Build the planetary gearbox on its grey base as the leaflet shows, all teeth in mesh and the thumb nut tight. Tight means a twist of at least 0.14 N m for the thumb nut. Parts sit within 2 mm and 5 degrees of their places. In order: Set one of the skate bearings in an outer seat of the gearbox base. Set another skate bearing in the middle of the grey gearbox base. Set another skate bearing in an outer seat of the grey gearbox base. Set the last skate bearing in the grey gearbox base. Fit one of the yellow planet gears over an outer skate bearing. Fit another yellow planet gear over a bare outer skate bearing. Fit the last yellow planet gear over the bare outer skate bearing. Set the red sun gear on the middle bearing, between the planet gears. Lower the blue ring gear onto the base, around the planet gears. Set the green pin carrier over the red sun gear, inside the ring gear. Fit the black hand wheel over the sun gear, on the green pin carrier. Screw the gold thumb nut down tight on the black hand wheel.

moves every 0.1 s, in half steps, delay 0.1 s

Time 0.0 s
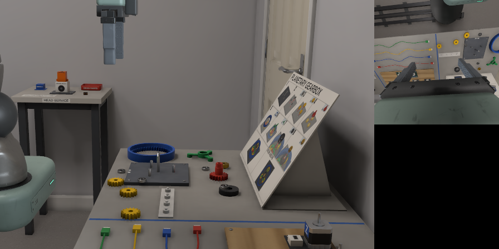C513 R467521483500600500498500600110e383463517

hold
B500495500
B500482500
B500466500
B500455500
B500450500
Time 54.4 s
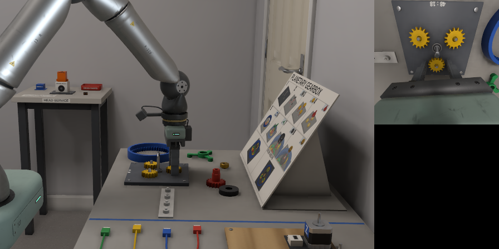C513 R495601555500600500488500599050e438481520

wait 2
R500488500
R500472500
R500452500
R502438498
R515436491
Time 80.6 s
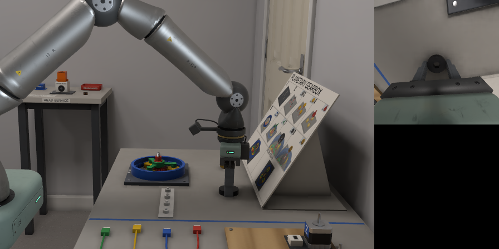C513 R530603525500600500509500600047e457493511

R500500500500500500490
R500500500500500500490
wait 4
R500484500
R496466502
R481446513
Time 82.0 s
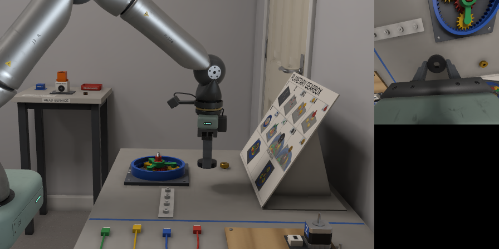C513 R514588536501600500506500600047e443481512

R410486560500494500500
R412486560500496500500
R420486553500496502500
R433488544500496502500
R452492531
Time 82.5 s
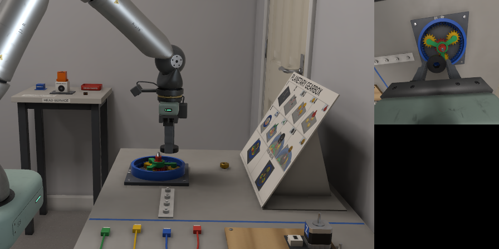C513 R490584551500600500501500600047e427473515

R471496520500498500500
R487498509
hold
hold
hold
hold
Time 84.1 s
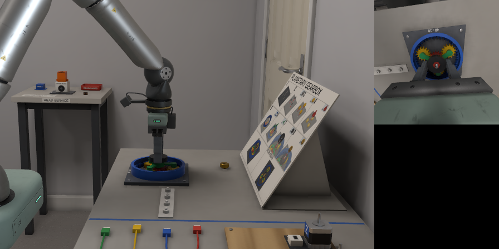C513 R484593555500600500500500600047e428474518

hold
R500502500500500500510
hold
hold
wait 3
R500486500
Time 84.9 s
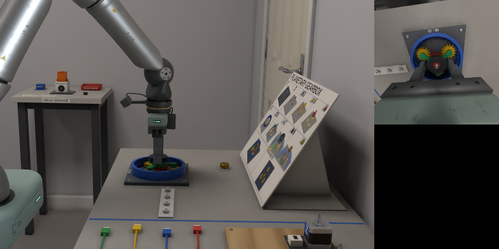C513 R484593555500600500500500600057e428474518

R504470500
R518458507
R537456517500500500496
R558476526
R576502531500498500493
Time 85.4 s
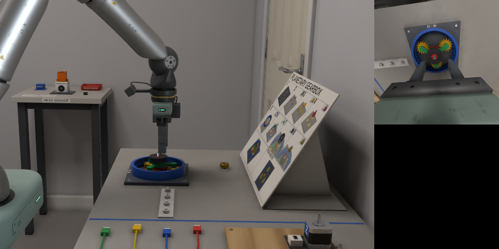C513 R489585557500600500500500600055e427474517

R590516538
R593518540502498500496
R595518541
R594518538
R584516536
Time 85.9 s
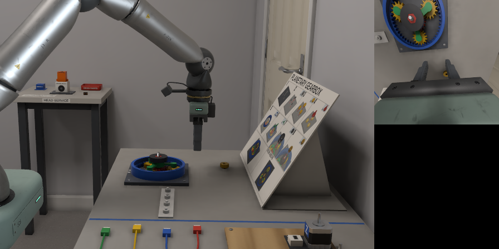C513 R513587567500600500499500600044e444487525

R570512529500498498497
R549508519
R529506512
R514502507
hold
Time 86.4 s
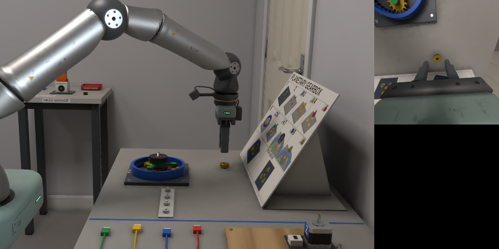C513 R530591574500600500498500600041e456502531

hold
hold
hold
R500512500
R502528500
R502544500
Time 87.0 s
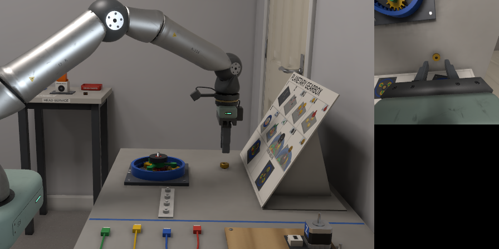C513 R530592574500600500498500600041e456502531

R500554498
R500544500
R500526500
R500512500
R500504500
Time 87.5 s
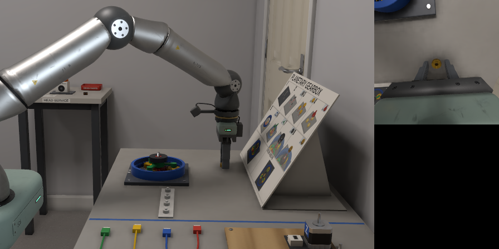C513 R530603574500600500498500600041e459507533

hold
R500500500500500500460
hold
hold
hold
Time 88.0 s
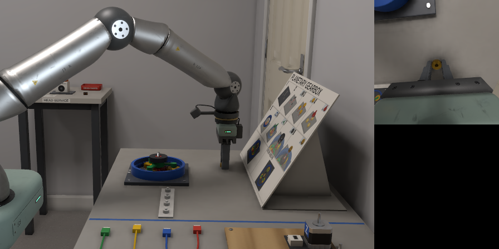C513 R530603574500600500498500600024e459507533

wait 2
R500486500
R498470500
R490454495
R480448493500494502500
R473454488498458502500
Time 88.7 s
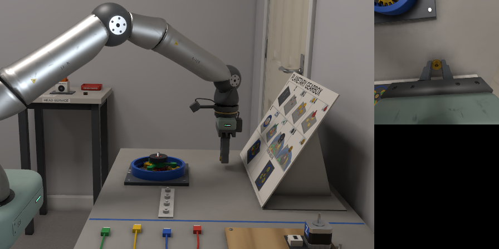C513 R529597574500600500498500600024e457504532

R469468486500418500500
R463480485500402500500
R461486483500400500500
R459492483500400500500
R459494481500400500500
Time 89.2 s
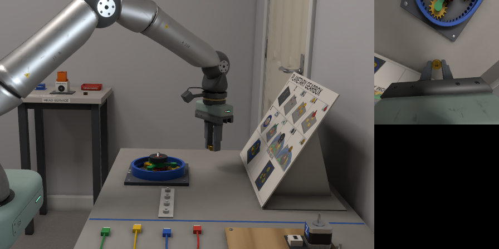C513 R520589570500600500433500574024e452493523

R459494483500400500500
R459494483500400500500
R459494481498400500500
R459492483500400500500
R459492483500400502500
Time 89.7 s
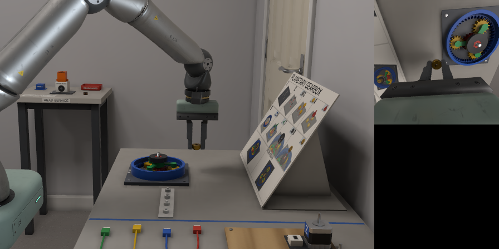C513 R508587565500600500401500486024e448486512

R459494481500400500500
R459494483500398500500
R457494483500400500500
R459494483500400500500
R459494481500400500500
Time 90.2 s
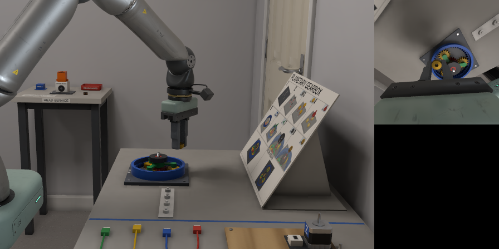C513 R497586560500600500456500410024e445481502

R459494483500400502500
R461492483500404502500
R469494486500420500500
R475496490500440500500
R486498495500468500500
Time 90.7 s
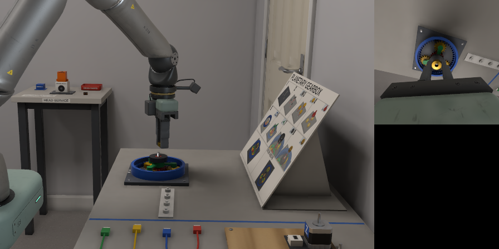C513 R486584556500600500544500410024e441478493

R496500498500490500500
hold
hold
hold
R500506500500490500500
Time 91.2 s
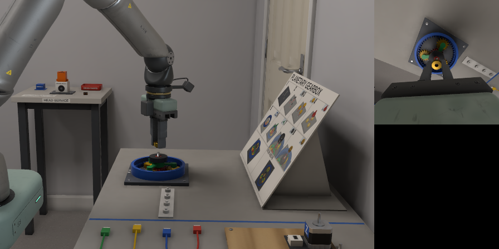C513 R484584555500600500557500418024e441478491

R500514500500480500500
R500516500500476500500
R500516502500476500500
R500514500500484500500
R500512500500500500500
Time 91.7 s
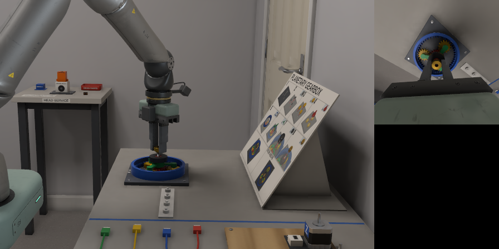C513 R484587555500600500571500430024e444480490

R500506500500542500500
R500502500500584500500
R502502500500602500500
R502502500500606500500
R502502500500606500500
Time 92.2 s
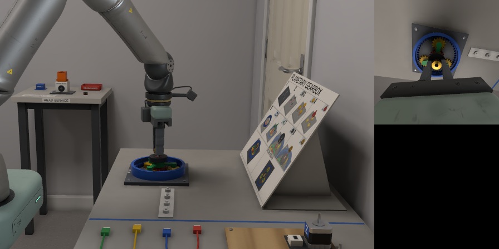C513 R484588555500600500517500401023e441478495

R502502500500606500500
R502502498500606500500
R502502498500606500500
R502502498500606500500
R500502498498606500500
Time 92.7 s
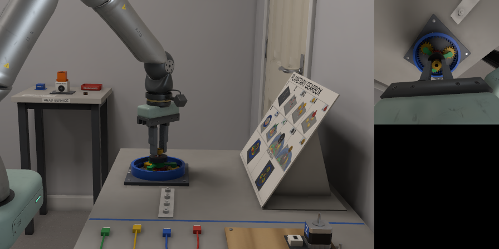C513 R484588555500600500425500434023e436475502

R500502498498606500500
R500502498500606500500
R500502498500606500500
R500502498500606500500
R500502498500606502500
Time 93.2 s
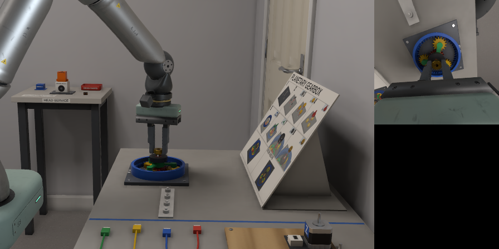C513 R484588555500600501405500530023e431474508

R500502498500604502500
R500502498498604500500
R500500498498606500500
R500500498500606500500
R500500498500606500500
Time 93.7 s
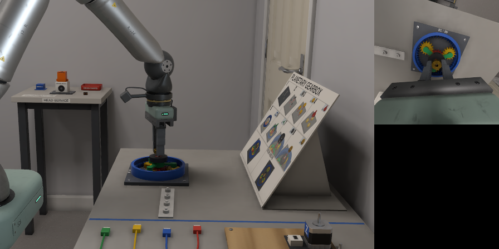C513 R484588555500600500476500597023e428473513

R500500500500606502500
R500500500500606500500
R500500500500604500500
R500500500500604500500
R500500500500606500500
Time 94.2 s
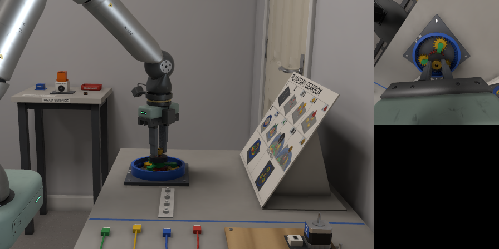C513 R484588555500600500570500571023e425473518

R500500500500606500500
R500500500500604500500
R500500500500604500500
R500500500500606500500
R500500500500604500500
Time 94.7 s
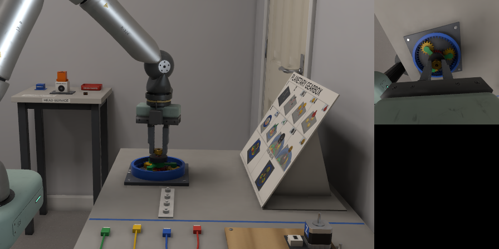C513 R484589555500600500597500477023e421473523

R500500500500592500500
R500500500500578500500
R500500500500558500500
R502500500500538500500e491504519
R502500500500520500500
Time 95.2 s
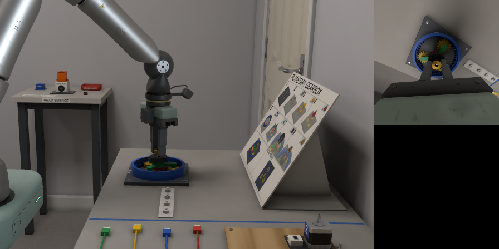C513 R484589555500600500557500418023e418474527

hold
hold
R502500500500498500510
R502500500500498500509
hold
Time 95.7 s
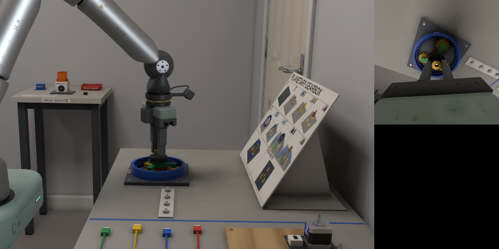C513 R484588555500600500552500415034e418474529

hold
R498500500500492500500
R498500500500452500500
R500500500500408500500
R502500498500390500500
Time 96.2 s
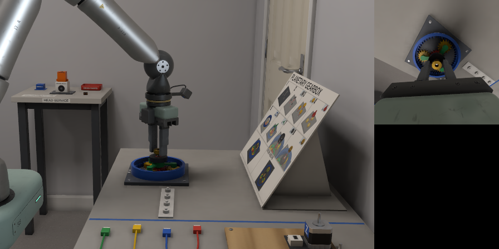C513 R484589555500600500573500431032e418474528

R500500500500388500500
R500500500500388500500
R500500500500386500500
R500500500500386500500
R500500500500388500500
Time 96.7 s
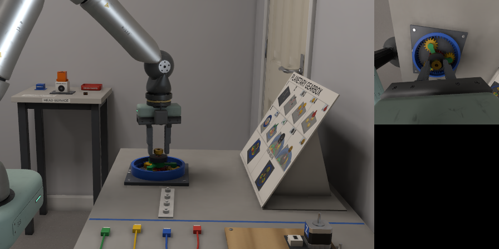C513 R484589555500600500594500533032e422473522

R500500500500388500500
R500500500500388500500
R500500500500388502500
R500500500500386502500
R500500500500386500500
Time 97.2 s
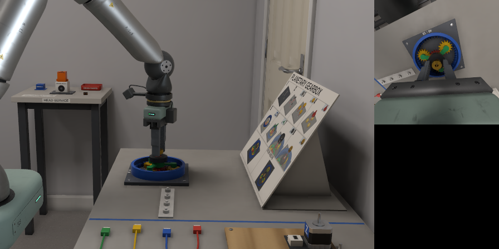C513 R484589555500600500514500599032e426473516

R500500500500388500500
R500500500500388500500
R500500500500388500500
R500500500500388500500
R500500500500386500500
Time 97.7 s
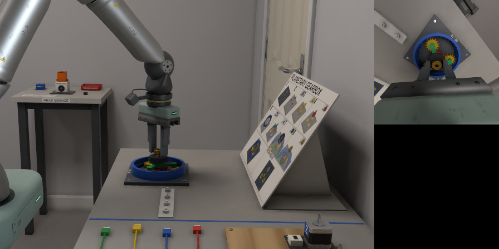C513 R484589555500600500419500558032e429473511

R500500500500386500500
R500500500500388500500
R500500500500388500500
R500500500500388500500
R500500500500388500500
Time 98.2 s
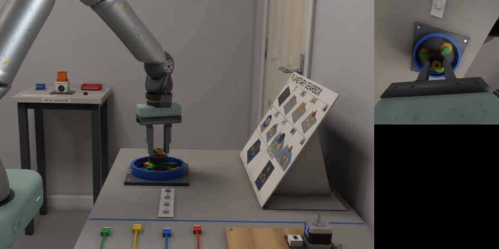C513 R484588555500600500411500454032e433474505

R500500500500386500500
R500500500500386500500
R500500500500388500500
R500500500500388500500
R500502500500390500500e518512475
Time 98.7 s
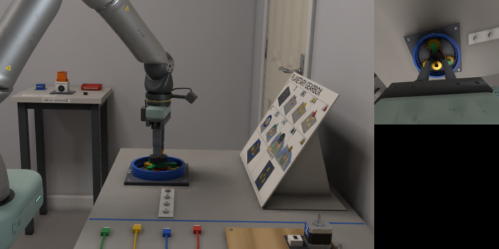C513 R484588555500600500500500400032e438476499

R500502500500404502500
R500500500500420502500
R500498500500442500500
R500500500502462500467
R500500500502482500500e509506487
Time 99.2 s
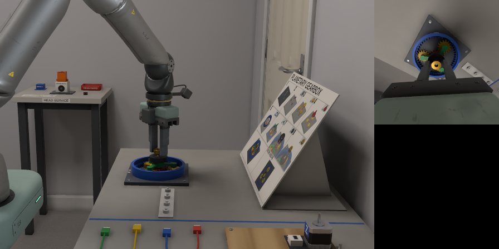C513 R484588555500600500569500428030e443479493

R500500500500496500500
hold
R500500500500500500500
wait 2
R500500500500550500500
R500500500500598500500
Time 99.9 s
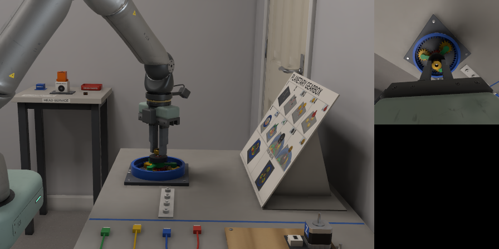C513 R484588555500600500569500428023e444480491

R500500500500612500500
R500500500500612500500
R500500500498612500500
R500500500500612500500
R500500500500612500500
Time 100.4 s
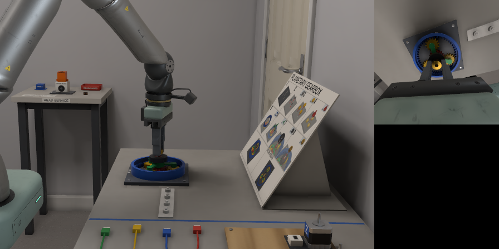C513 R484588555500600500469500405023e438476499

R500500500500614500500
R500500500500614500500
R500500500500612502500
R500500500500612500500
R500500500500614500500
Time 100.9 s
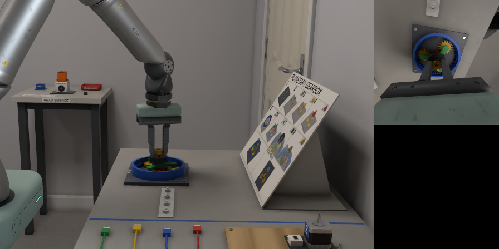C513 R484589555500600500401500484023e433474506

R500500500500614502500
R500500500500612502500
R500500500500612500500
R500500500500614500500
R500500500500614500500
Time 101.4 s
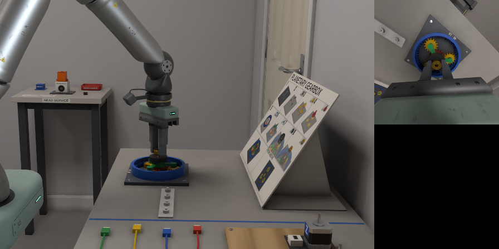C513 R484589555500600500441500581023e429473511

R500500500500612500500
R500500500500612500500
R500500500500614500500
R500500500500614500500
R500500500500612500500
